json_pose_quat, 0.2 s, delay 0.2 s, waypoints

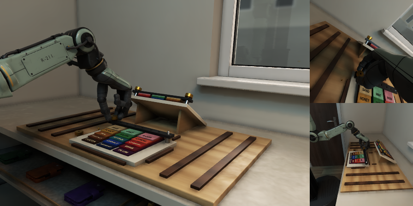R 564 -149 72, 0 0 -100, 87 -49 0, 18, tips 19 38 148, 30 74 150, 8 75 149, -13 49 74. Camera -167 -533 277, 93 31 -20, 32 -95 3
{"arm": {"position": [0.564, -0.149, 0.072], "rotation": [0.001, -0.862, -0.507, -0.003], "gripper": 0.018, "thumb": [0.019, 0.038, 0.148], "index": [0.030, 0.074, 0.150], "middle": [0.008, 0.075, 0.149], "ring": [-0.013, 0.049, 0.074]}}

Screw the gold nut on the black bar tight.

{"arm": {"position": [0.565, -0.149, 0.072], "rotation": [-0.002, -0.924, -0.382, -0.005], "gripper": 0.003, "thumb": [0.021, 0.048, 0.145], "index": [0.030, 0.070, 0.148], "middle": [0.008, 0.070, 0.148], "ring": [-0.013, 0.049, 0.071]}}
